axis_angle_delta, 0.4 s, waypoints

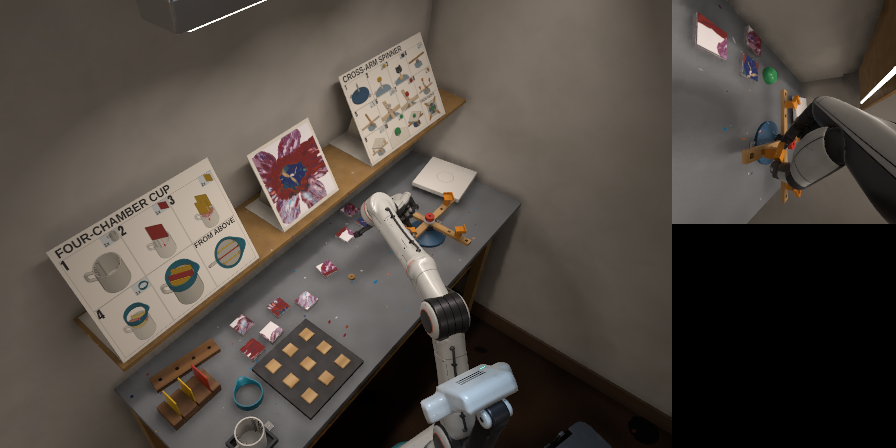R 682 -323 919, -31 -53 -79, 88 -48 -3, 15, tips 21 41 176, 22 90 178, 9 64 89, -14 60 80, -31 59 72. Base. Camera -251 599 2202, 60 -39 -70, -55 -84 0

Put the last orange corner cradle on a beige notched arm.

position: 0.0 0.0 -0.8; rotation: -0.64 0.75 0.17 0.1; gripper: 0.1; thumb: 0.2 1.8 -0.5; index: 0.3 -1.8 -0.6; middle: 0.0 -0.1 0.0; ring: 0.0 0.2 -0.1; little: 0.1 0.0 0.0
base: 0.0 0.1 0.0
